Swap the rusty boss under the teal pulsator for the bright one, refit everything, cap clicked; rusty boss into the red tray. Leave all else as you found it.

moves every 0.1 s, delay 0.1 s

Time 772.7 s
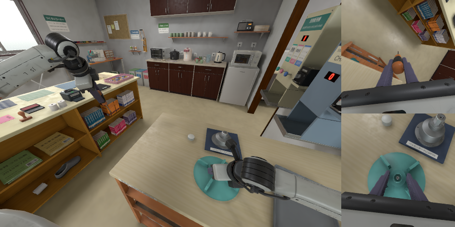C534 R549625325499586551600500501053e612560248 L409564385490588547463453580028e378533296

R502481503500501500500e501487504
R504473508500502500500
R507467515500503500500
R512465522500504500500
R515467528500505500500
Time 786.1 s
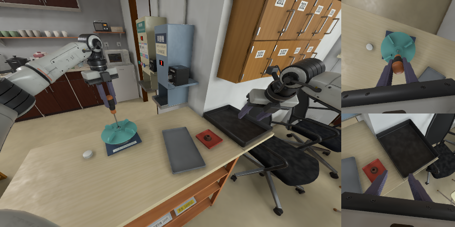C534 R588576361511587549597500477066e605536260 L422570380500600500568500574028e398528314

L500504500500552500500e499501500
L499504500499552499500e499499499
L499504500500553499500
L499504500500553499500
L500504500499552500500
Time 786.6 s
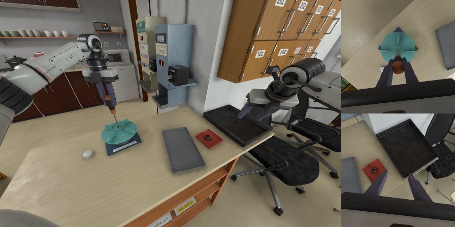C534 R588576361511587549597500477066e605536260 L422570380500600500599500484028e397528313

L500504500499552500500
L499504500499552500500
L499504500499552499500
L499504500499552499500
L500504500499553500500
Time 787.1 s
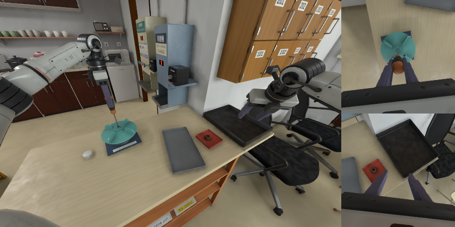C534 R588576361511587549597500477066e605536260 L421570380500600500541500409028e397528314

L500504500499553500500
L500504501499552500500
L499504501499552500500
L499504500499552500500
L499504500500552500500
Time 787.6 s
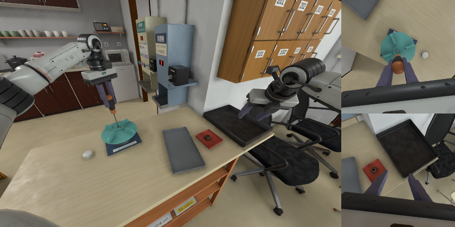C534 R588576361511587549597500477066e605536260 L421570381500600500446500416028e398528314

L500504500499549500500
L500504501499530500500
L500504500499511500500
hold
hold
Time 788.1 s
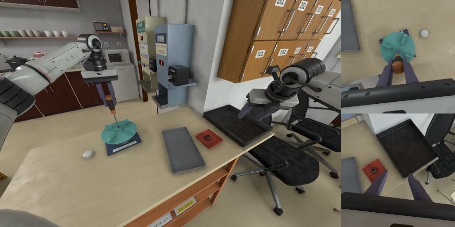C534 R588576361511587549597500477066e605536260 L421570381500600500406500467028e398528314

L499499500499496500500
L499495500499490500500e502493500
L499494499500474500500
L500496499500457500500
L500499500500450500500
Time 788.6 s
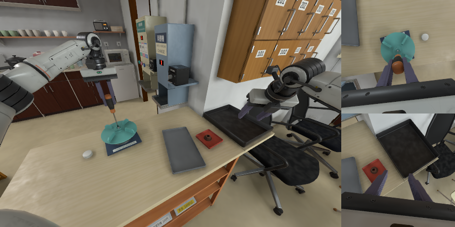C534 R589576361511587549597500477066e605536260 L421569380500600500414500449028e398526314

L500500500500449500500
L500500499500449500500
L500499499500448500500
L500500500500448500500
L501500500500449500500
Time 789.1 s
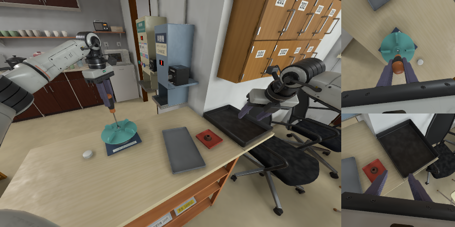C534 R589576361511587549597500477066e606536260 L421569380500600500494500400028e398527314

L501500500500449500500
L501500499500449500500
L501500499500448500500
L500499500500448500500
L500499500500449500500e500497500
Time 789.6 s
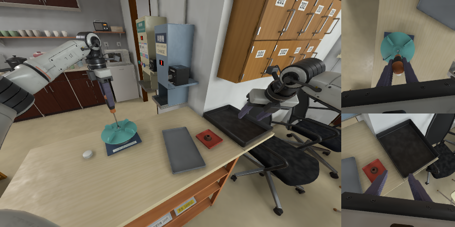C534 R588576361511587549597500477066e605536260 L422569380500600500580500440028e398528314

L500500500500449500500
L501500501500448500500
L501500501500448500500
L500500500500449501500
L500500500500449500500
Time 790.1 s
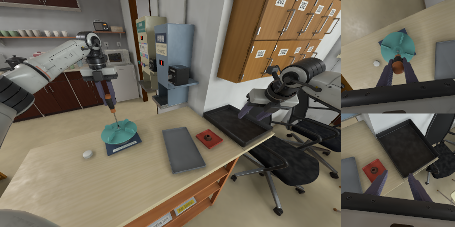C534 R589576361511587549597500477066e606536260 L422569380500600500594500533028e398527314

L500499500500448500500
L500499500499448500500
L500500501499449500500
L500500501500449500500e500498500
L500500500500448500500
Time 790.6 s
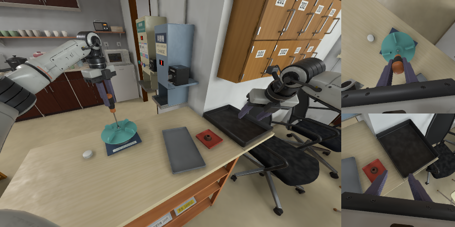C534 R588576361511587549597500477066e605536260 L422569380500600499525500597028e399528314

L500501500500452500500
L500505500500471500500
L500509500500493500500
L500507500500520500500
L500504500500542500500
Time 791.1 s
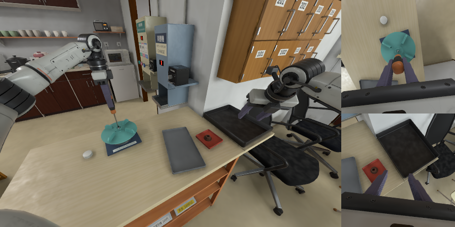C534 R588576361511587549597500477066e605536260 L422571381500600500462500592028e398529314

L500504500499551500500
L500504500500553500500
L499504499500553500500
L499504500500553499500
L499504500499554500500
